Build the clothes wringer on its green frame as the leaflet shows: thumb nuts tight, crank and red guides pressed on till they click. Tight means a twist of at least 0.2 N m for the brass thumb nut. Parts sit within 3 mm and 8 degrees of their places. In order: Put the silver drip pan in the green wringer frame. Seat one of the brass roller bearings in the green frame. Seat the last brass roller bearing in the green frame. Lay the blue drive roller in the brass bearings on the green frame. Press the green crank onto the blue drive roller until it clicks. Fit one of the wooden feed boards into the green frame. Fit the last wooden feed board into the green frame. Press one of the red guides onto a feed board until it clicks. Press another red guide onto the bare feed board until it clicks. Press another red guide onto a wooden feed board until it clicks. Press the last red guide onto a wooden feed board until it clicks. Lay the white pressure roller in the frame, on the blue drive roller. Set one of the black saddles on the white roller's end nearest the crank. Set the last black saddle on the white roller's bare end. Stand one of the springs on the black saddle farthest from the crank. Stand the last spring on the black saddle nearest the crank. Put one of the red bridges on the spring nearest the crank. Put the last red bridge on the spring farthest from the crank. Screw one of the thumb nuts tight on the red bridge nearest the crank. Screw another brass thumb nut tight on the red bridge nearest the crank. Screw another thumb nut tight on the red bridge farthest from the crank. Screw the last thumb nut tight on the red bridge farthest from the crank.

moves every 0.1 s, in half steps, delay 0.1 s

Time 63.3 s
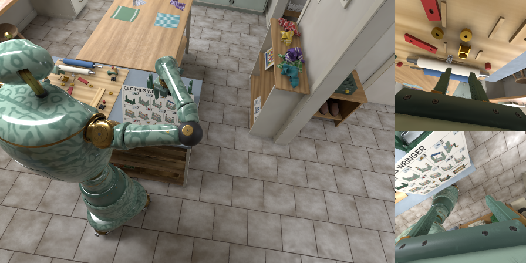C557 R484703428500600501592501460110e509665360 L290784546508579561401500514039e262692463

L499514497
hold
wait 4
L499498502
hold
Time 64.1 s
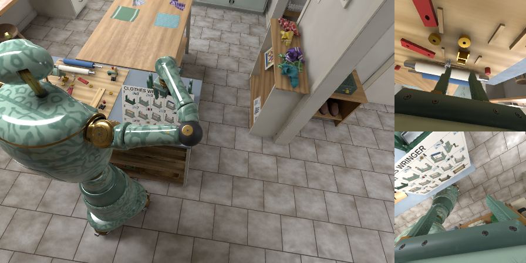C557 R484703428500600501592501460110e509665360 L290786545508579561401499514039e262693464

hold
hold
L498514499498500499506
L498530499
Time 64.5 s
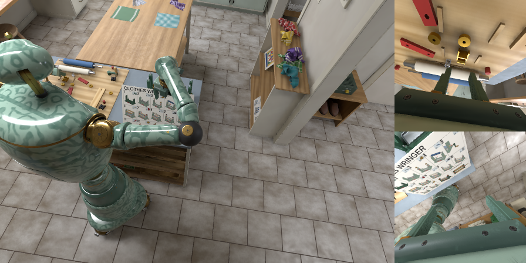C557 R484703428500600501592501460110e509665360 L290786546508579561401500514041e262693464

L498544499501500498500e519522518
L498550499501498498500e520528514
L501544498
L499534497
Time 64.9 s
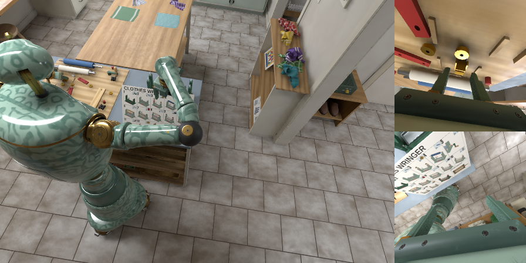C557 R484703428500600501592501460110e509665360 L290796545509579561401501513045e267699467

L498520499
L501512498
L500506500
hold
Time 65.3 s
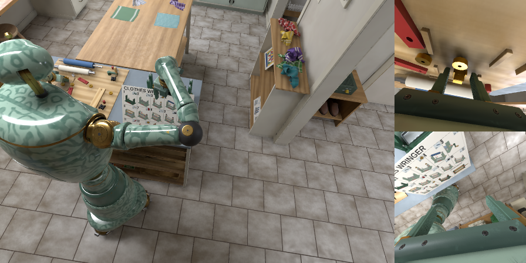C557 R484703428500600501592501460110e509665360 L290800545509579561401501513045e268701467

hold
L498500499500500500460
L500498500500500500460
L501498498500500500463
hold
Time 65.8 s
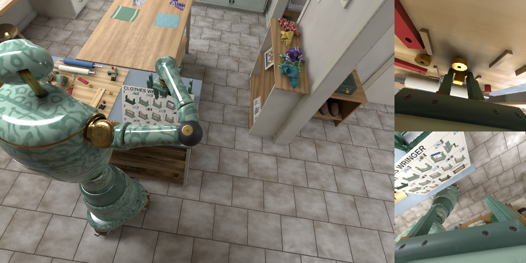C557 R484703428500600501592501460110e509665360 L290800545509579561401501513028e268701468

L498496499
L498474499
L500448500
L500422500
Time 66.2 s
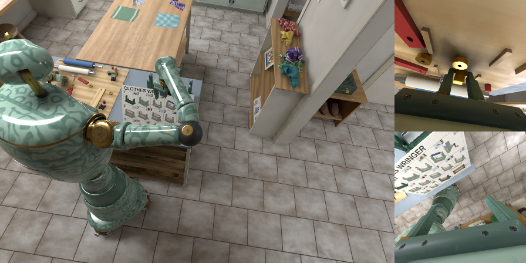C557 R484703428500600501592501460110e509665360 L290798545509579561401501513028e267700467

L500406500
L500400500
L501400498
L501400498
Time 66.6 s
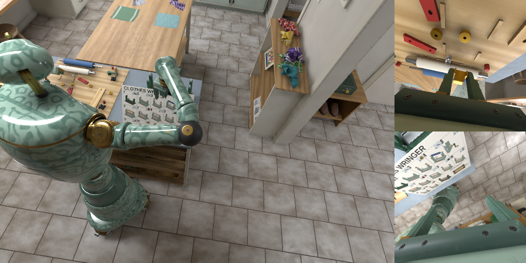C557 R484703428500600501592501460110e509665360 L290779545508579561401500513028e261689462

L500398500
L499398502502500501500
L499398502
L499398502
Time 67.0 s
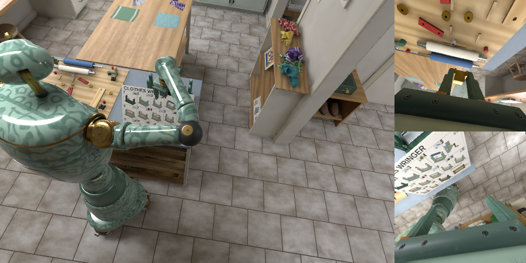C557 R484703428500600501592501460110e509665360 L290758545509579561401501513028e254684453

L499400502
L499412502
L500430500
L499450502
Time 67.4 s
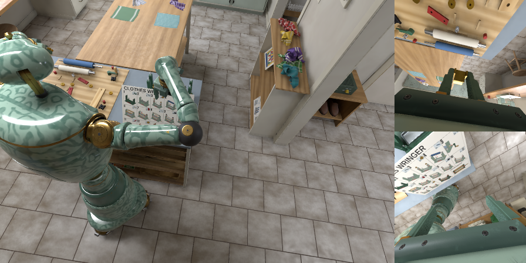C557 R484703428500600501592501460110e509665360 L290739545509579561401501513028e252683448

L499468502
L500482500
hold
hold
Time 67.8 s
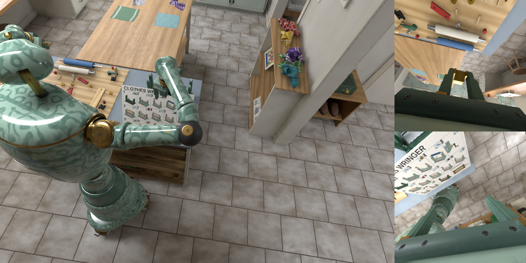C557 R484703428500600501592501460110e509665360 L290731545509579561401501513028e251682447

hold
L500500500
hold
L500500500
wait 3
B500499500
B501496500
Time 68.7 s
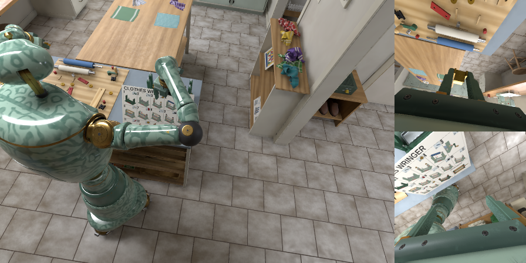C557 R484703428500600501592501460110e509665360 L290731545509579561401501513028e251682448

B502491500
B502486500
B503482500
B504477500
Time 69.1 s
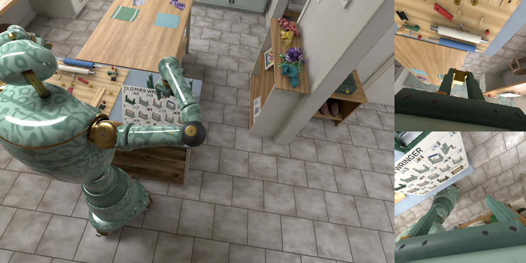C557 R488703427500600501592501460110e513665360 L294731544509579561401501513028e255682447

B505472501
B506468501
B507464500
B508460500
